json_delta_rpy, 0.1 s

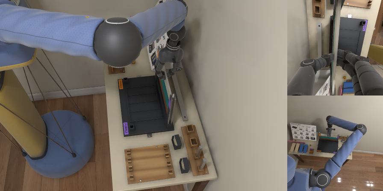R 747 -299 1096, -8 1 -100, -99 8 8, 1, tips 0 -12 176, 15 12 178, -15 12 178. Base. Camera 455 -1075 2066, 13 57 -81, 97 -22 0

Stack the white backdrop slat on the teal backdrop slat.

{"arm": {"position": {"x": 0.3, "y": -0.2, "z": -8.0}, "grip": 0.00}}
